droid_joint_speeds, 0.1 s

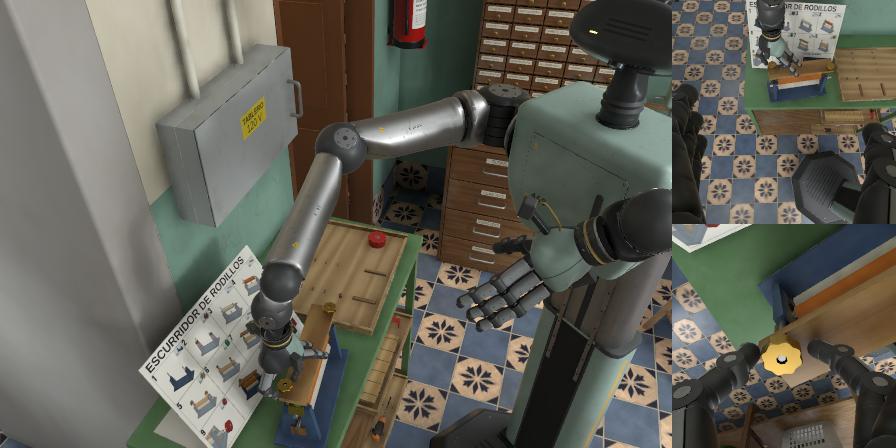R joints 94 17 -126 62 -59 19 -58, 646 -190 205, -1 1 -100, -95 -31 0, 38, tips 0 -29 145, 23 103 129, 0 27 147, -23 102 129. L joints 103 62 -53 142 -71 17 -142, 414 90 621, 40 -62 -68, -85 -53 -2, 126, tips 0 76 145, 23 -74 147, 0 -74 147, -23 -74 147. Torso joints 940. Base. Camera 890 467 1195, -39 -67 -63, -85 53 -3

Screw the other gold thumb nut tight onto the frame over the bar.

[0.00, -0.01, 0.01, 0.01, 0.00, -0.04, -1.92, 0.70, 0.000, 0.000, 0.000, 0.000, 0.000, 0.000, 0.000, 0.000, 0.000, 0.000, 0.000, 0.000, 0.00, 0.00, 0.00, 0.00, 0.00, 0.00, 0.00, 0.00, 0.000, 0.000, 0.000, 0.000, 0.000, 0.000, 0.000, 0.000, 0.000, 0.000, 0.000, 0.000, 0.000, 0.000, 0.000, 0.00]
